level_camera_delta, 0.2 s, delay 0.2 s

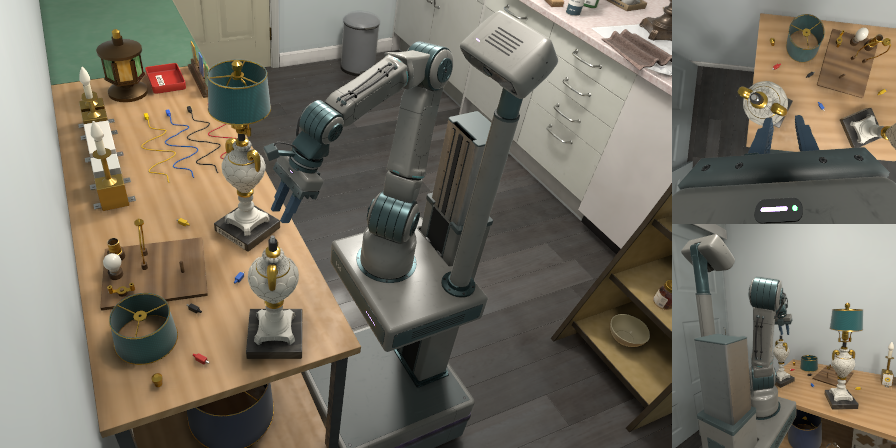R -74 839 962, -35 92 -18, -55 -5 83, 31. Base. Camera 1204, 4 67 74, 100 -5 0

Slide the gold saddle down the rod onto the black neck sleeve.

R417525568495542528546
